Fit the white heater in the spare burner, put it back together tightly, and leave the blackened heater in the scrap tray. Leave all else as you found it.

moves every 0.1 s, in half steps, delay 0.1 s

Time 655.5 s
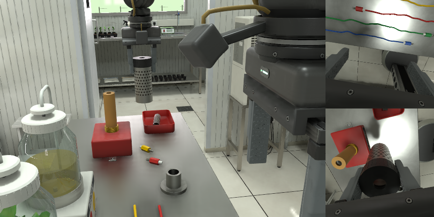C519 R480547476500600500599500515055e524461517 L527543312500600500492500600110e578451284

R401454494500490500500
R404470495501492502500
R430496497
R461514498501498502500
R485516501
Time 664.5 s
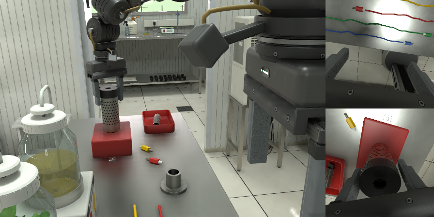C519 R455571475500600500426500433066e512483495 L527543312500600500492500600110e578451284

R501500502500380500500e499504498
R500500500500382500500e499506503
R501500502500380500500
R502500499500380500500e500498500
R500498500500380500500e500502500
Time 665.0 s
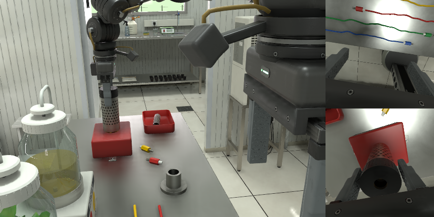C519 R455571475500600500520500402066e512483495 L527543312500600500492500600110e578451284

R500500500499380498500e500504500
R501500502499380498500e500502500
R500500500500382500500e500500500
R500500500500382500500e501498502
R500500500500380500500e501498502
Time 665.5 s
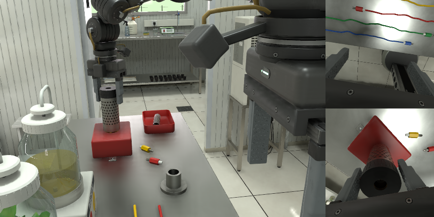C519 R455571475500600500595500468066e512484495 L527543312500600500492500600110e578451284

R500500500500380500500
R500500500500390500481
R500498500499428498500
R501498502499482498500
R501500502500544500500
